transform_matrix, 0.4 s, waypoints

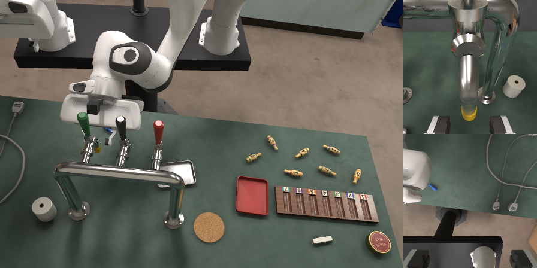R 600 -262 387, 0 0 -100, 0 -100 0, 80. L 739 -85 201, 88 -14 -46, -16 -99 0, 39. Camera 1227 52 943, -55 15 -82, 9 99 11
right matrix: 1.000 -0.001 0.001 0.600 -0.001 -1.000 0.000 -0.262 0.001 0.000 -1.000 0.387; gripper: 0.080
left matrix: 0.454 -0.160 0.877 0.739 -0.071 -0.987 -0.143 -0.085 0.888 0.002 -0.460 0.201; gripper: 0.039

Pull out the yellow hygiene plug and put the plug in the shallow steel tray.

right matrix: 1.000 -0.001 0.000 0.600 -0.001 -1.000 0.000 -0.262 0.000 0.000 -1.000 0.387
left matrix: 0.449 -0.164 0.878 0.757 -0.070 -0.987 -0.148 -0.087 0.891 0.005 -0.455 0.193
